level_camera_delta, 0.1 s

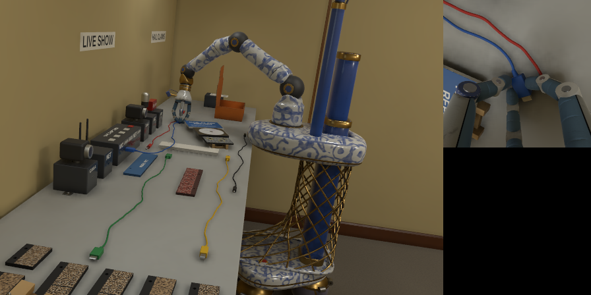R -153 489 2181, -3 95 -32, -4 32 95, 19, tips 0 -17 147, 15 12 145, -15 0 150. Base. Camera 508, 3 27 96, 99 -12 0

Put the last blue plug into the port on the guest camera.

R495501499500501500485t500500500i489496495m510504498 B500500500
